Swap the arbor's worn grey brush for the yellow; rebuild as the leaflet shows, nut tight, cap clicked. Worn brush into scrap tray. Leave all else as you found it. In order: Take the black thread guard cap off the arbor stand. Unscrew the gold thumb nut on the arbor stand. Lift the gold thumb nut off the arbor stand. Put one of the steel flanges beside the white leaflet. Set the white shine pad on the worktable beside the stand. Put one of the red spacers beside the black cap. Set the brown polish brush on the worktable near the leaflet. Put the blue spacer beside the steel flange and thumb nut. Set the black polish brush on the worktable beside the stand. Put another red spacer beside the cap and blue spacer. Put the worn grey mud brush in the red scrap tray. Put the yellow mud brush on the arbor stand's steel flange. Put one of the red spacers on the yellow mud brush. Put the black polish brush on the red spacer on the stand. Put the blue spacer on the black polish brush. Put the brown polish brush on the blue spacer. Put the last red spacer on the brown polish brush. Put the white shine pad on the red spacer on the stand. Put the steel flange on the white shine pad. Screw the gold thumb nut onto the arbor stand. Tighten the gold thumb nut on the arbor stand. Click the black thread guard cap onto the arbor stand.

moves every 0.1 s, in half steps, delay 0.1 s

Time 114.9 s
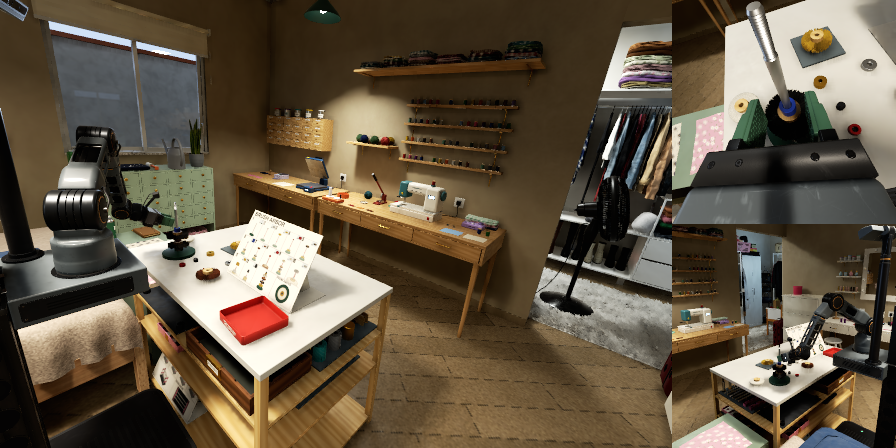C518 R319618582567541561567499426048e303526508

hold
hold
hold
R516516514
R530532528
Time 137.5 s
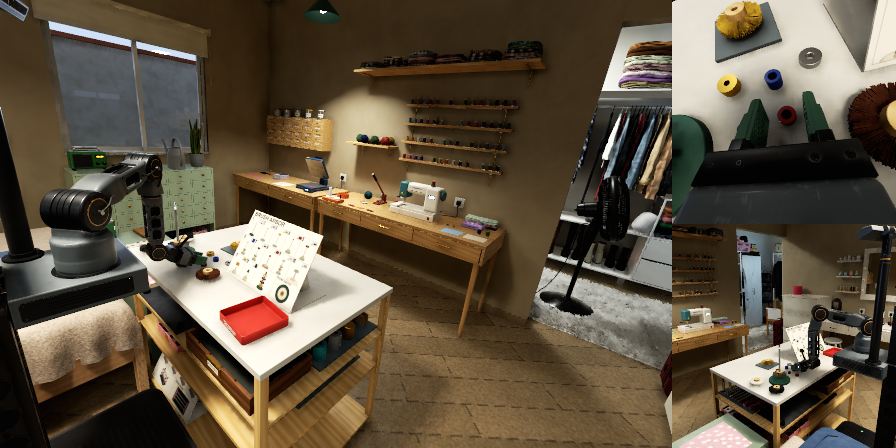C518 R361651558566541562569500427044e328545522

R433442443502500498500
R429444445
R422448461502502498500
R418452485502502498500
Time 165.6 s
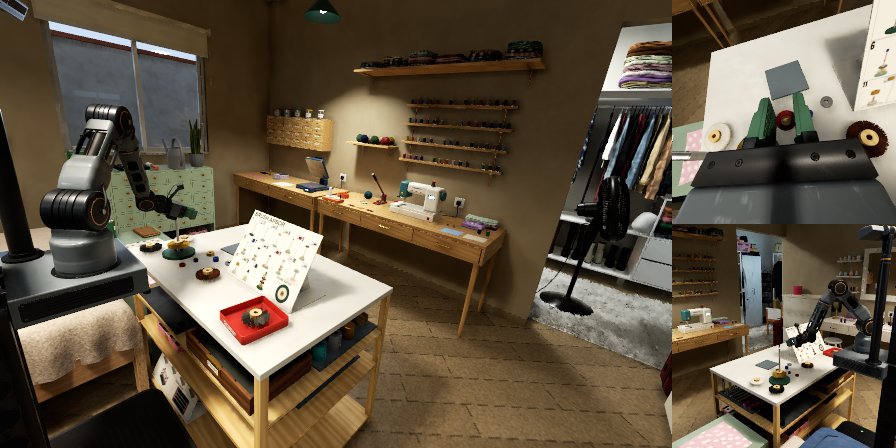C518 R350601571567541562568500427024e322507497

R435440541
R423464549
R419486551
R431502543500500500500
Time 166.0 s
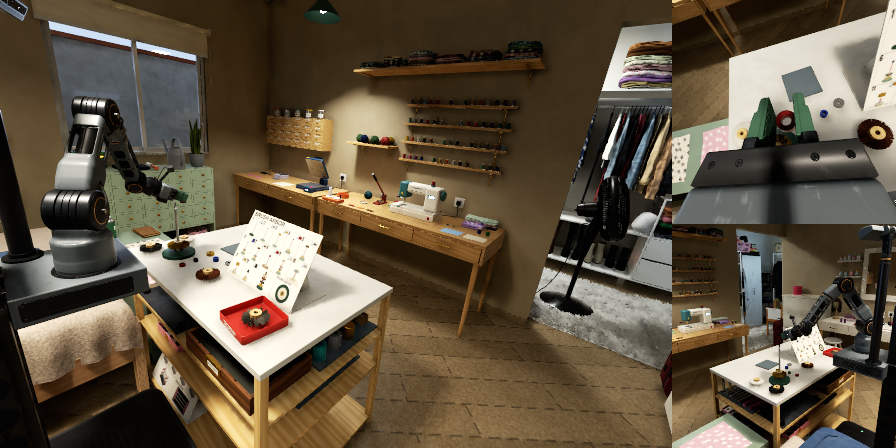C518 R336587580567541562568500426024e317505493

R450510531
R474506516
hold
R500500500
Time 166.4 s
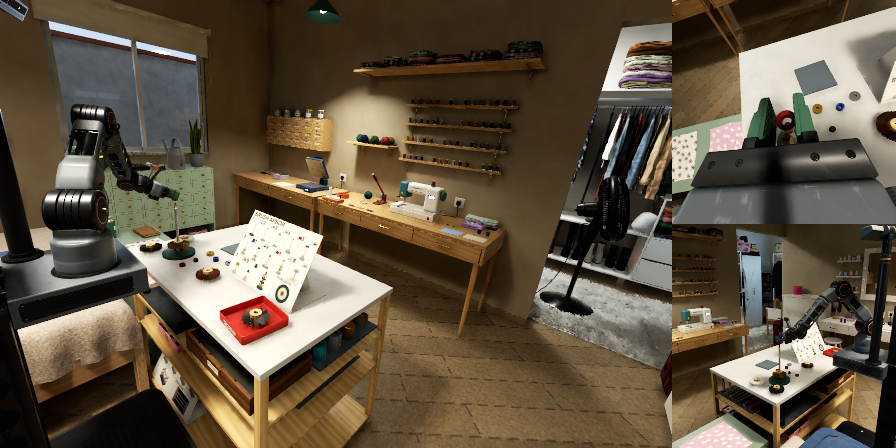C518 R325588587567541561568500426024e311510498

hold
hold
R502504500
R502510500
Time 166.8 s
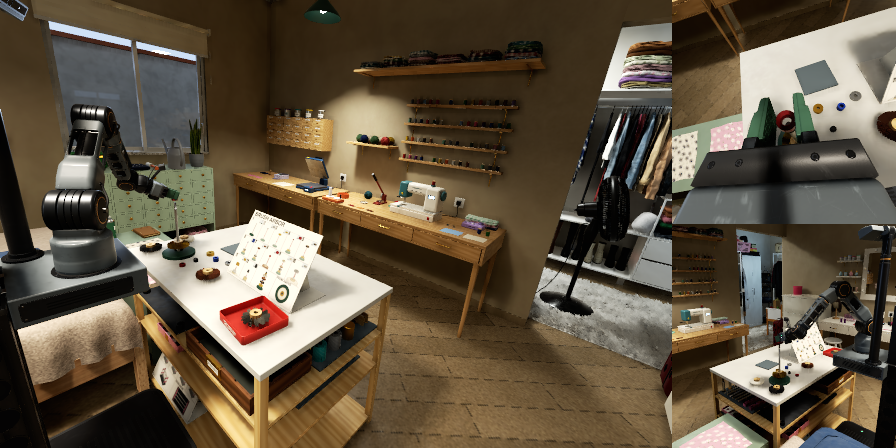C518 R325589587567541562568500426024e311510498

R500520500
R500526500
R500534500
R500544500
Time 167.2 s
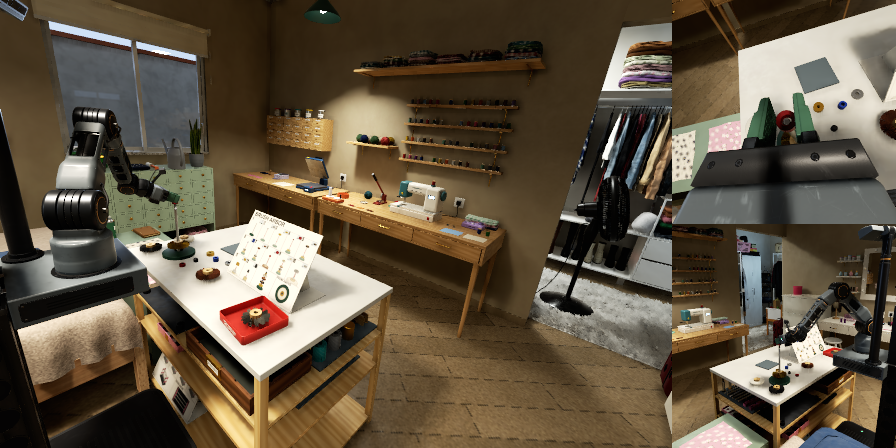C518 R325593587567541562568500426024e310512499

R500550500
R500556500
R500572500
R500588500
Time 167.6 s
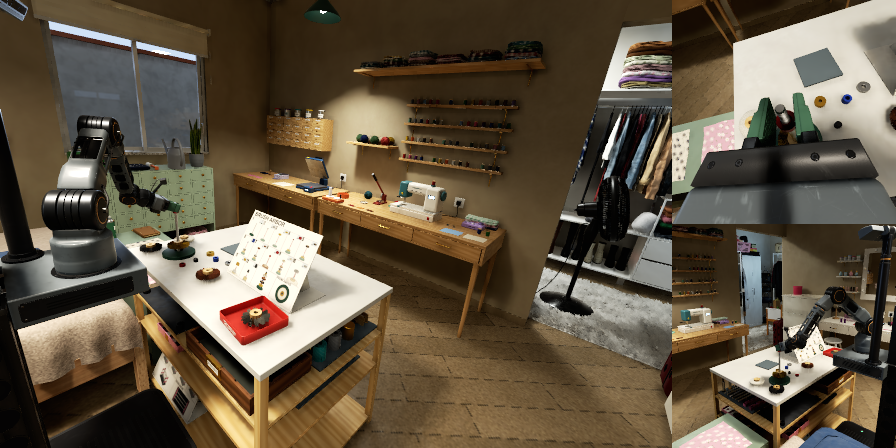C518 R325605587567541562568500426024e309518505

R500596500
R502596500
R502592500
R500586500
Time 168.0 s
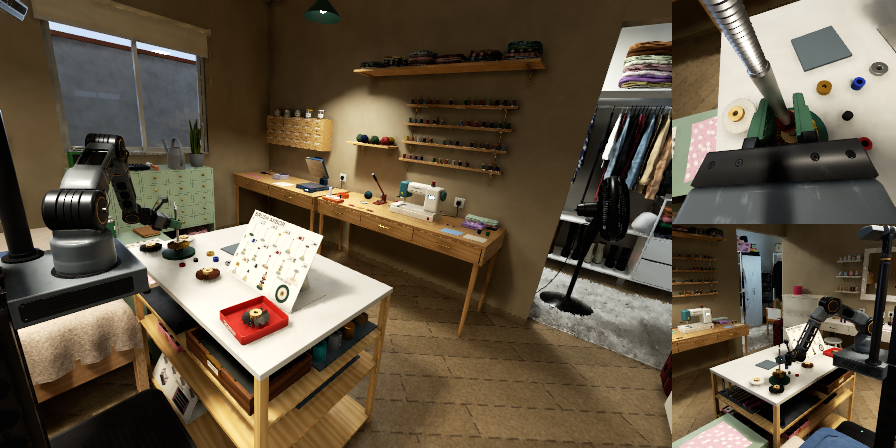C518 R325627587567541561568500426024e306532513

R500564500
R500540500
R500518500
hold
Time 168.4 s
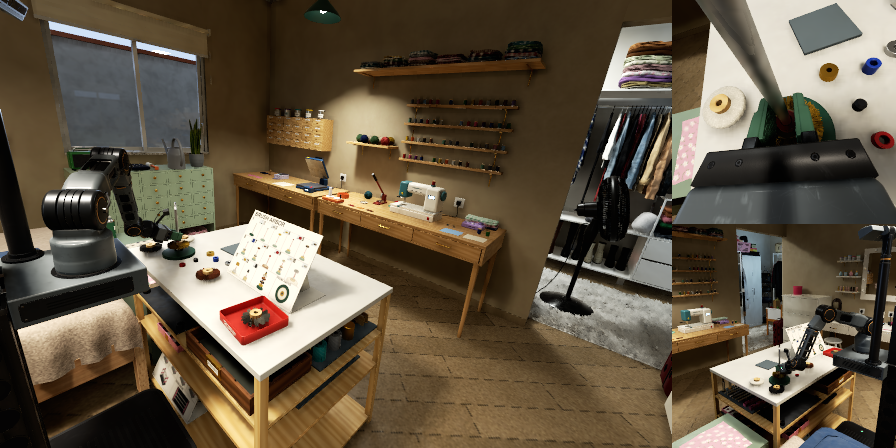C518 R325639587567541562568500426024e304544517

hold
R500504500500500502520
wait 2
R502504500498500500500
hold
R500498500
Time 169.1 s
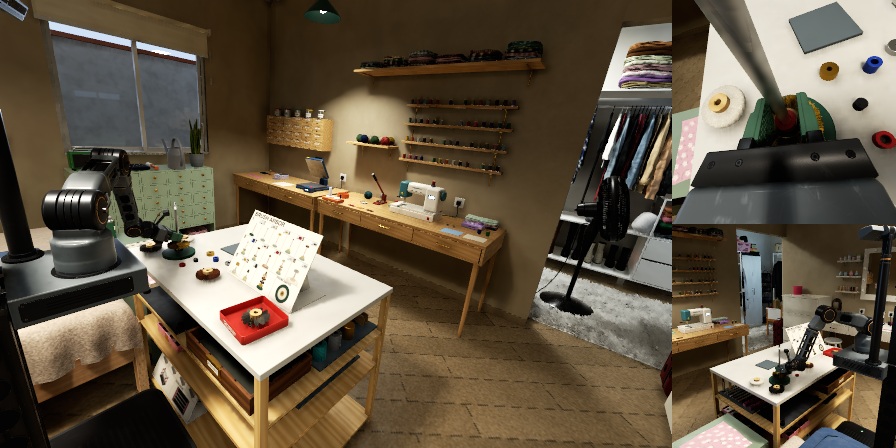C518 R325640587567541562568500426036e304544518

hold
hold
hold
hold
R486476486
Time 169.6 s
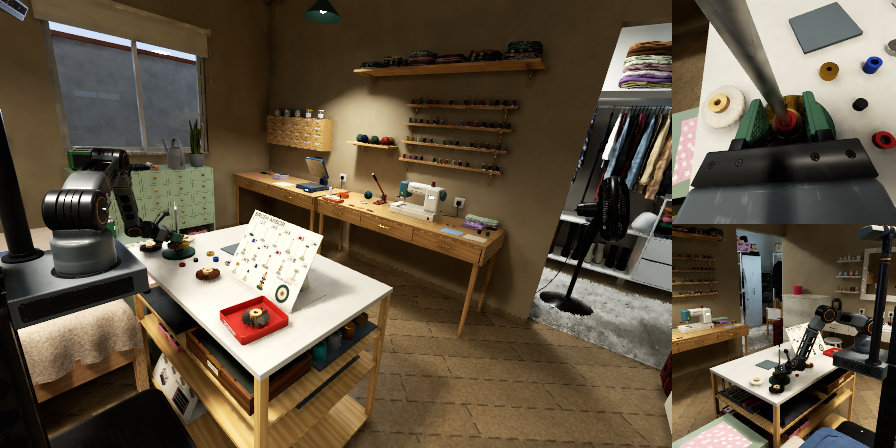C518 R325639587567541562568500426044e304544518

R466456472500500500516
R440472465502498500500
R418502465502496498500
R406520477502496496500
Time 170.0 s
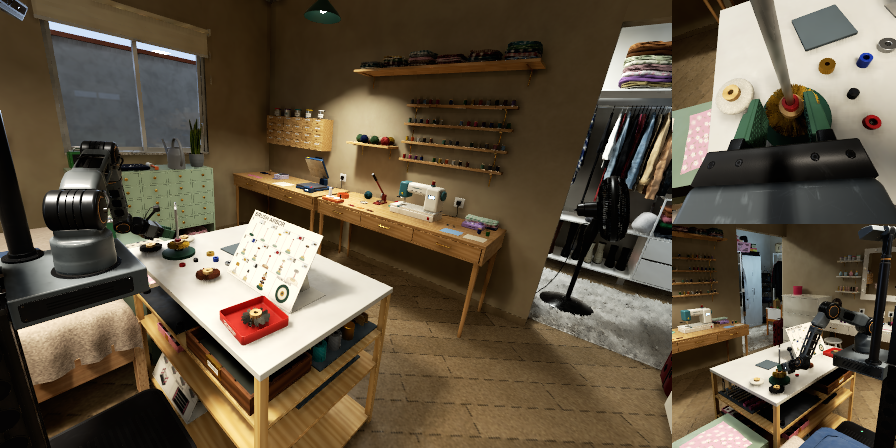C518 R315634581566541563569500427050e300538514

R404524491504496496500
R404528507504496496500
R408528521502496498500
R428520523502496498500
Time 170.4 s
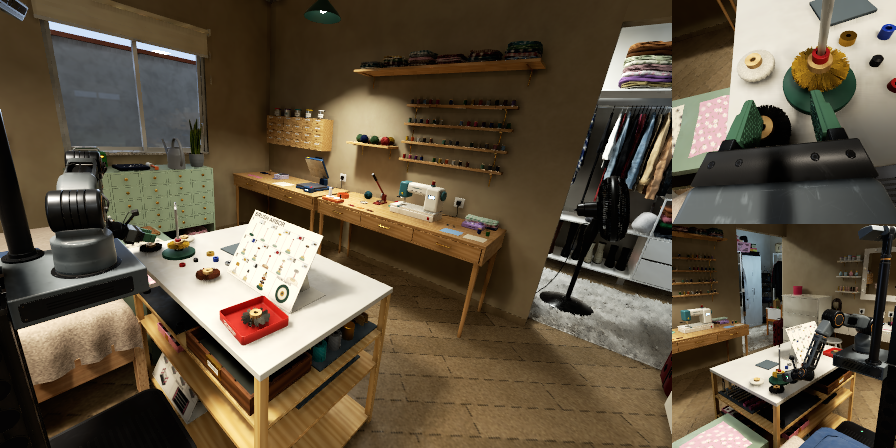C518 R293639581566537566571500429060e287547510

R450514521
R472508514
R490502506500498500500
hold
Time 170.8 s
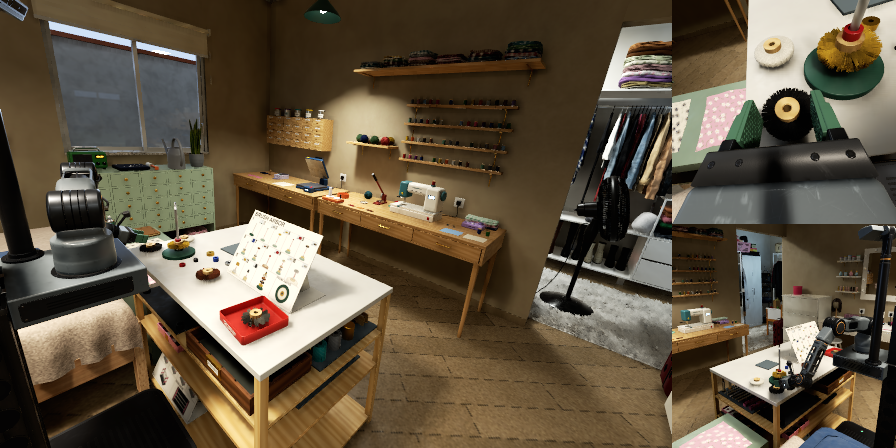C518 R284642585565536567572500430060e282557509

hold
hold
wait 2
R516516516
R528532530
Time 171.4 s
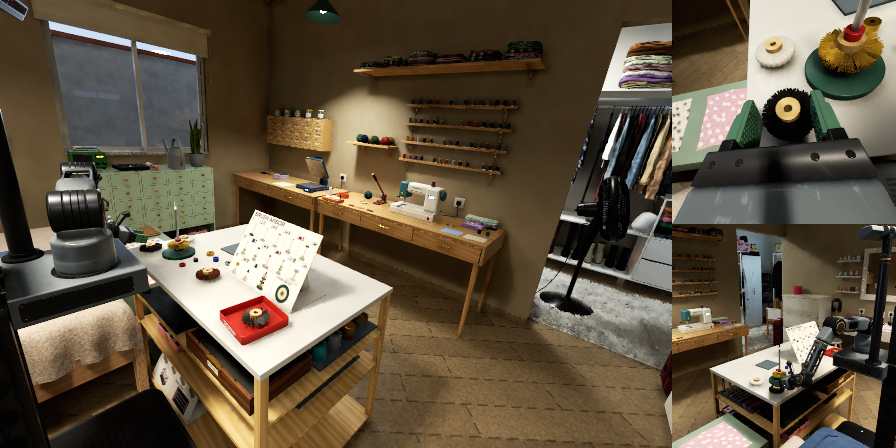C518 R284642585565536567572500431060e282557509

R528538528
R518532518
R510518508
hold
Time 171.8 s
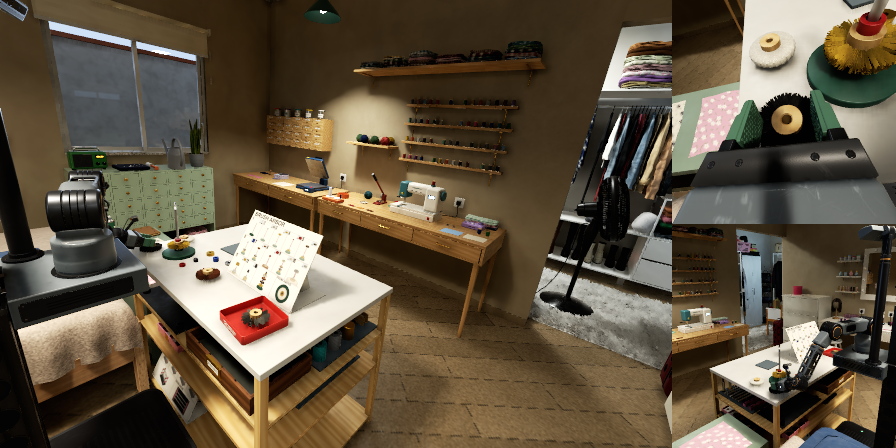C518 R289649590565536567572500431060e286565512

hold
R500500500500500500460
R500500500500500500460
R500500500500500500460
hold
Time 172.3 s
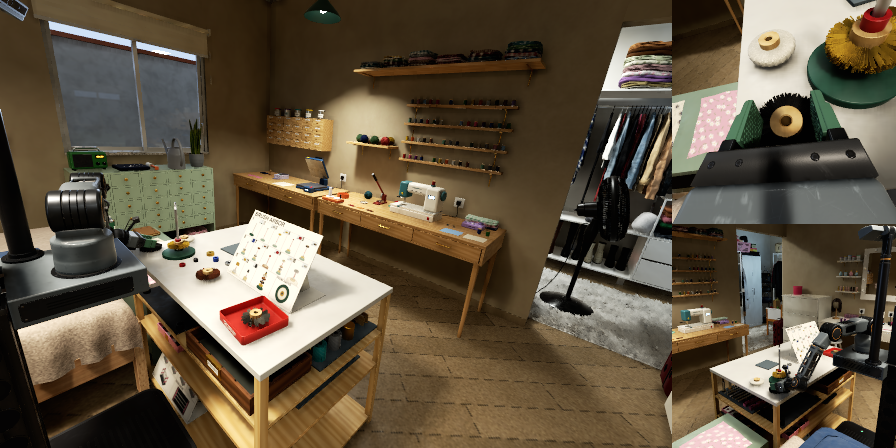C518 R290650591565536567572500431060e286566512

R500500500500500500460
R500500500500500500460
R500500500500500500490
R500500500500500500490
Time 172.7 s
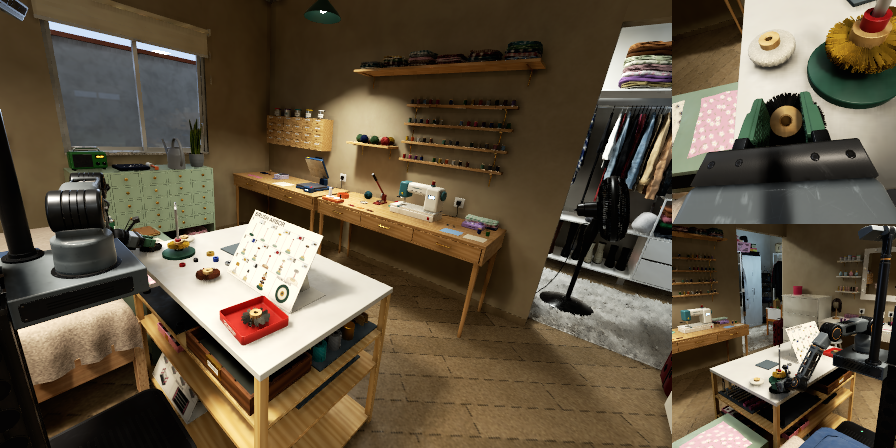C518 R289650591565536567572500431038e286566512

R500500500500500500490
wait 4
R500470500
R502438500
R506416504
R512406510
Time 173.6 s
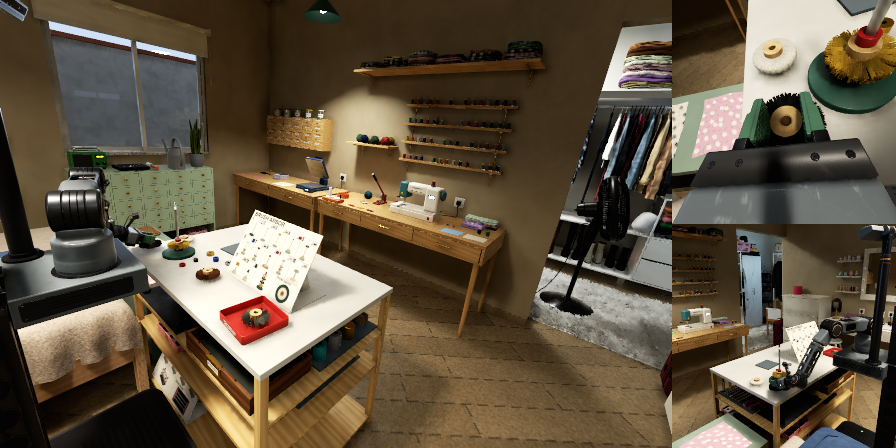C518 R289644591565536567572500431038e286560512

R516402514500502500500
R518402514500504500500
R516404514
R516404514502502500500
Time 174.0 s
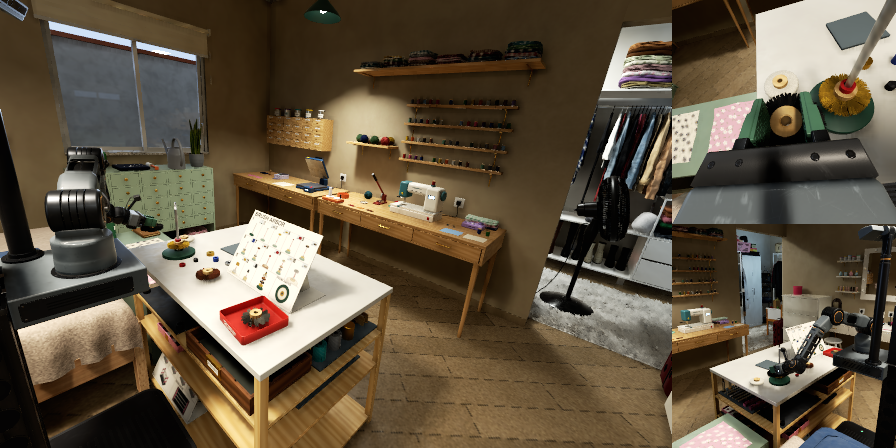C518 R292622594565536567572500430038e290542510

R518402514502502500500
R520404512500504500500
R528406508
R540412503500502498500
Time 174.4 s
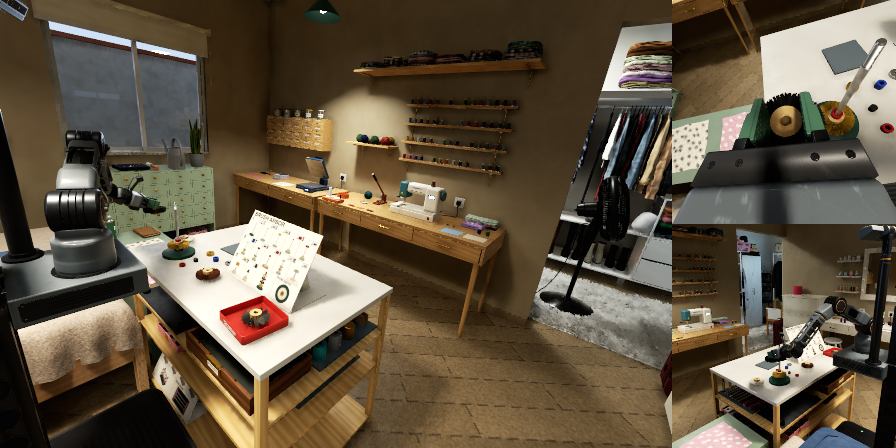C518 R296601597566536566570500429038e295529506

R558426491500504498500
R572442481500504500500
R582464471
R584484465500502500500
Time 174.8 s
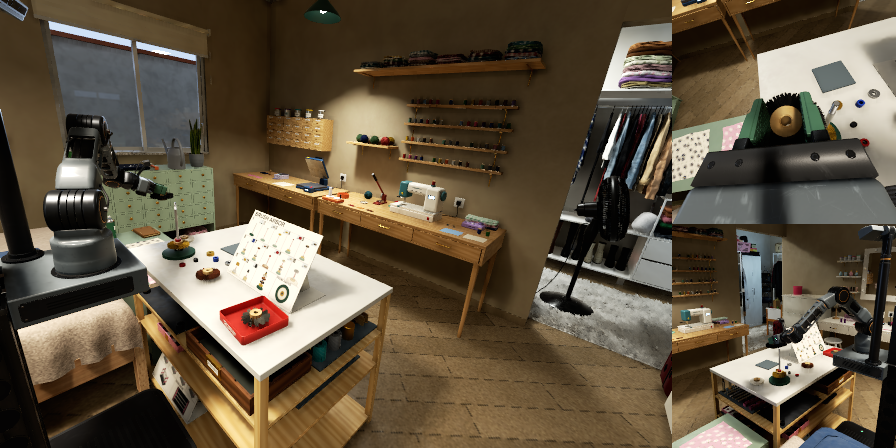C518 R308584595568536564569500428038e303516501

R570496469
R550502475500502500500
R526502486
R508500496
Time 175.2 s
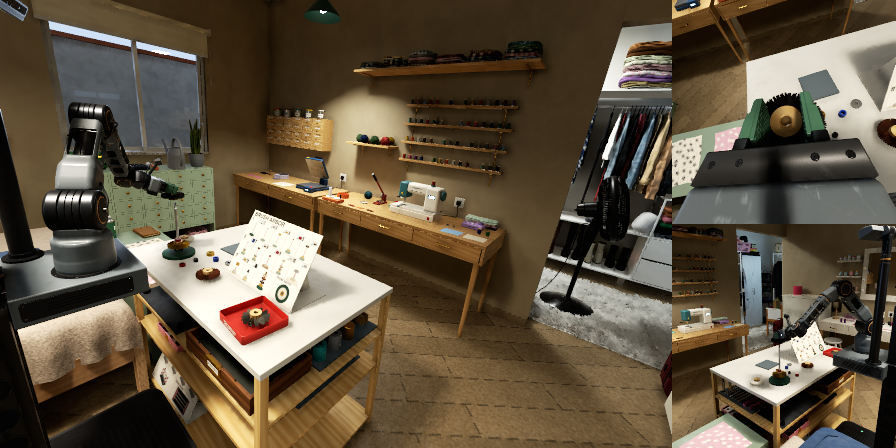C518 R324582588568536564568500427038e311508496

hold
hold
R500506500
R500512500
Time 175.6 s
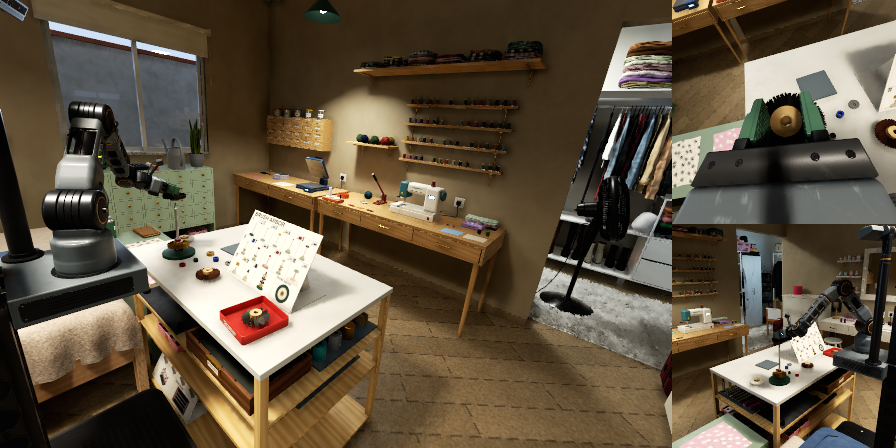C518 R325582587568536563568500427038e311508496

R500520500
R500526500
R500534500
R500542500
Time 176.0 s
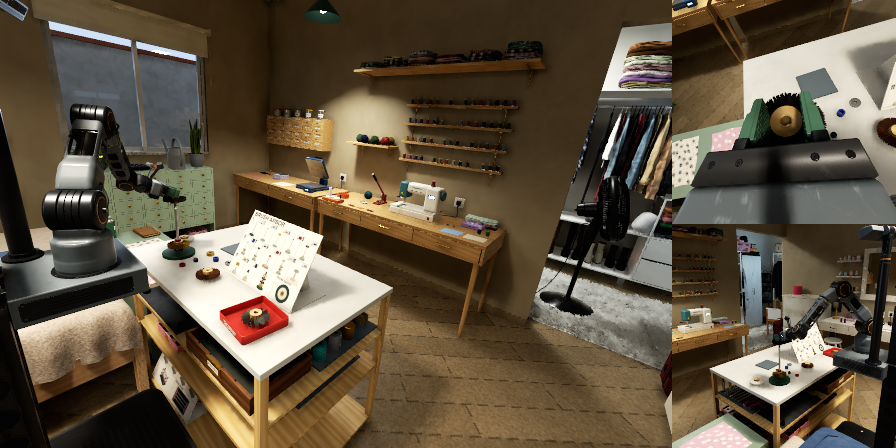C518 R325587587568536563568500427038e311510498

R500546500
R500552500
R500566500
R500580500
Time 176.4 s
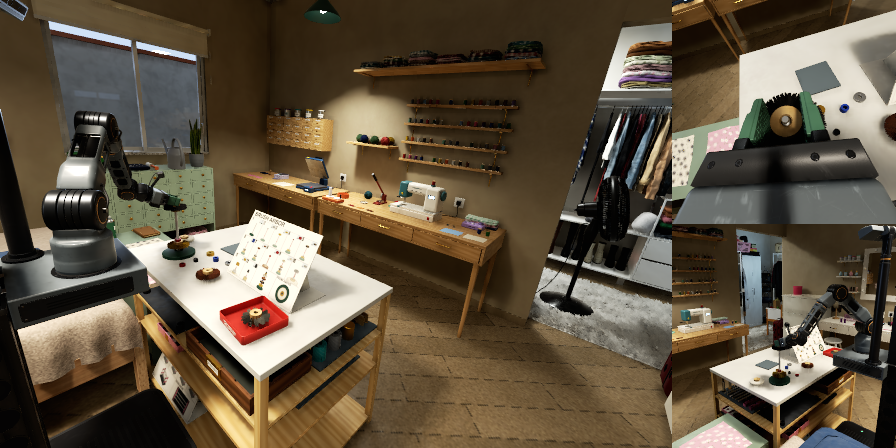C518 R325597587569536563568500427038e309515503

R500588500
R500590500500500500500
R500588498
R500580498
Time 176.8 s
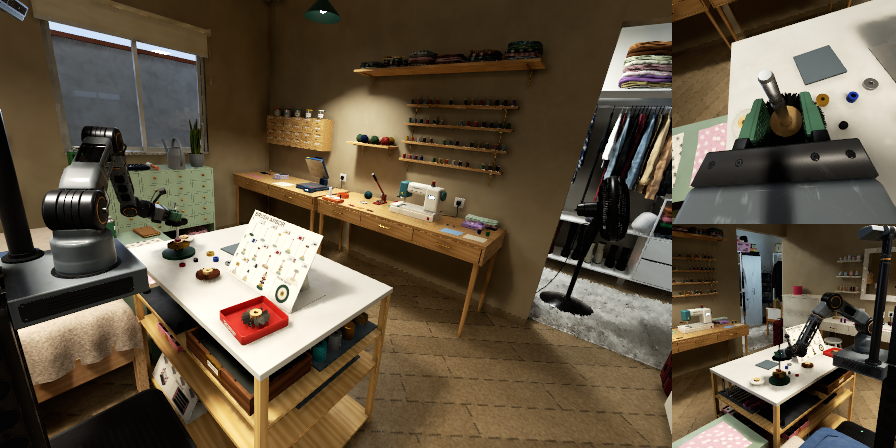C518 R325616587569536563568500426038e306528511

R500558500
R500538500
R500518500
hold
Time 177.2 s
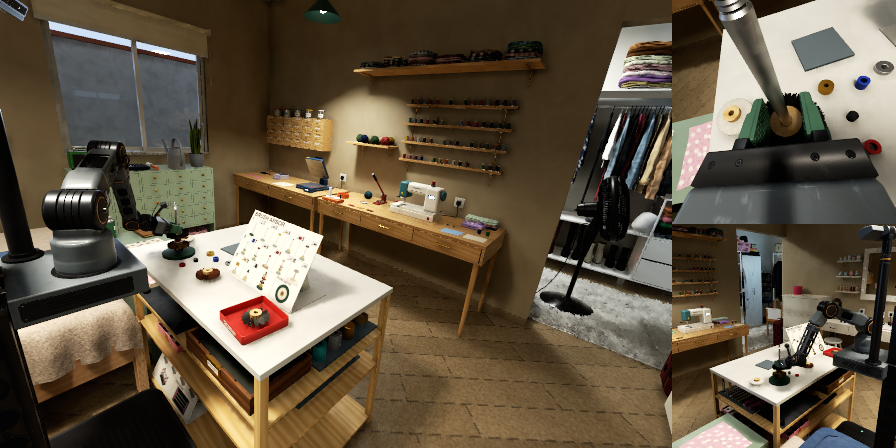C518 R325630587569536563568500426038e304538516

hold
R500502498500500500518
hold
hold
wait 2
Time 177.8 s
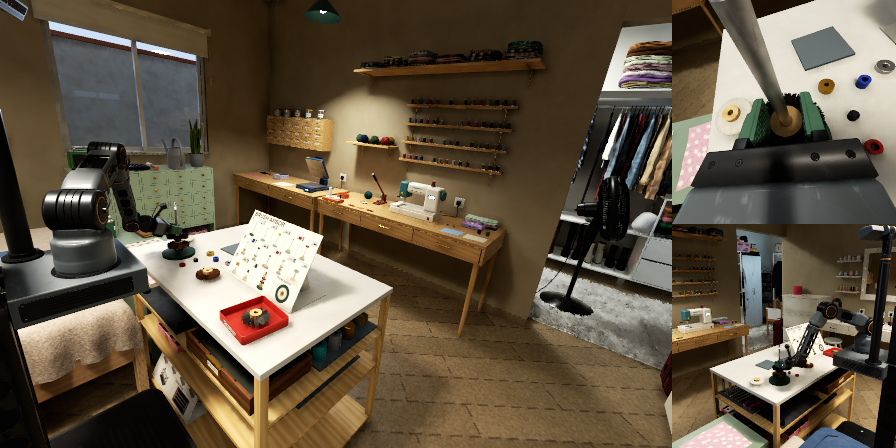C518 R325630587569535563568500426038e304539516

hold
hold
hold
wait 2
R488476488
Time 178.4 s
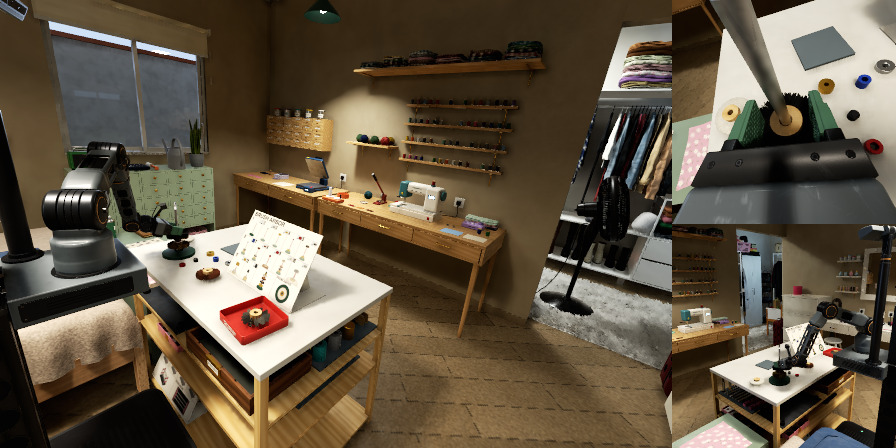C518 R325630587569535563568500426056e304539516

R476444478498500502492
R480416480
R490402490
R498394498
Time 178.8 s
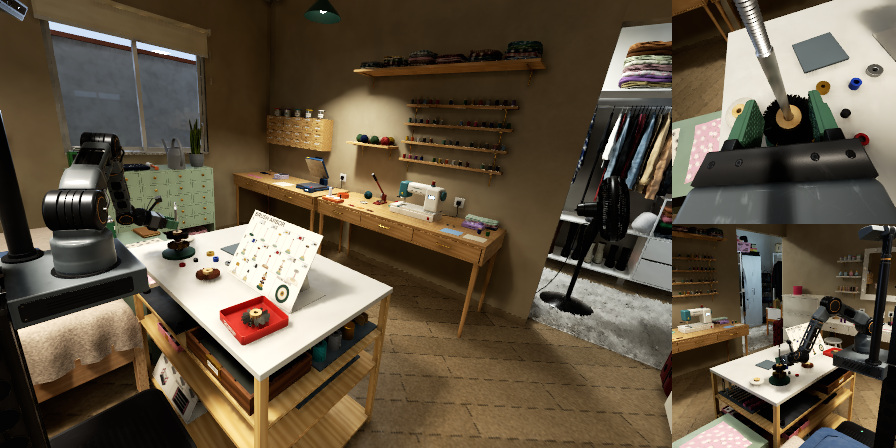C518 R321619584569536563568500427056e303529511

R502392498
R508394496500502500500
R518398496498502502500
R538408490
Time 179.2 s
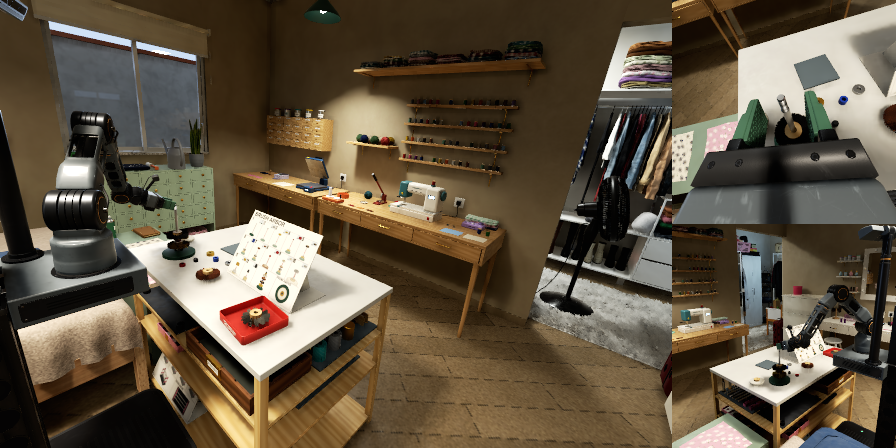C518 R321596583569537563568500426048e307513500

R560422483
R580450479
R592482475
R594516475498502502500
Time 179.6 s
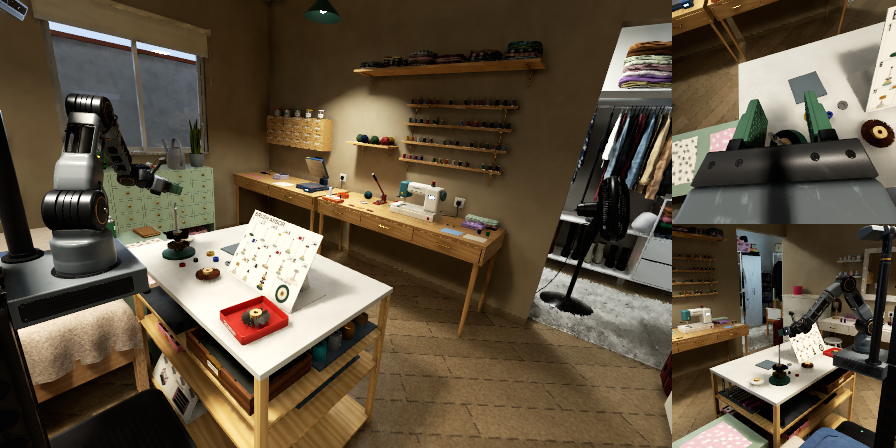C518 R334579580568538562567500426048e316502489

R588544475
R570568481
R554586485
R538598488
